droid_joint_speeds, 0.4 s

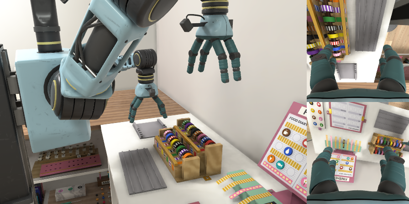R joints -11 133 36 104 -44 95 125, 392 -267 416, 0 0 -100, 0 100 0, 112, tips 19 -66 131, 19 66 131, -19 66 131, -19 -66 131. L joints 80 33 -76 119 86 -101 72, 373 69 195, 1 0 -100, -98 20 -1, 112, tips 19 66 131, 19 -65 131, -19 -65 131, -19 65 132. Torso joints 708. Base. Camera -15 -735 532, 44 85 -30, 88 -47 -3

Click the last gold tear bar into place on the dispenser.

[0.00, 0.00, 0.00, 0.00, 0.00, 0.00, 0.00, 0.00, 0.000, 0.000, 0.000, 0.000, 0.000, 0.000, 0.000, 0.000, 0.000, 0.000, 0.000, 0.000, 0.04, 0.03, 0.01, 0.05, 0.05, -0.01, 0.02, 0.00, 0.000, 0.000, 0.000, 0.000, 0.000, 0.000, 0.000, 0.000, 0.000, 0.000, 0.000, 0.000, 0.000, 0.000, 0.000, 0.000]
